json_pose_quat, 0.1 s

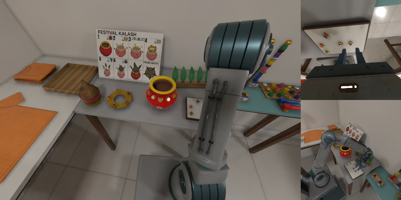R 417 -166 78, -42 5 -91, -11 -99 0, 29. Base. Camera 0 155 557, 64 4 -77, 6 -100 0
{"arm": {"position": [0.417, -0.166, 0.078], "rotation": [0.014, -0.975, 0.052, 0.215], "gripper": 0.029}, "base": [0.000, 0.000, 0.000]}

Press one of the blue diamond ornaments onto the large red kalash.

{"arm": {"position": [0.417, -0.166, 0.077]}}
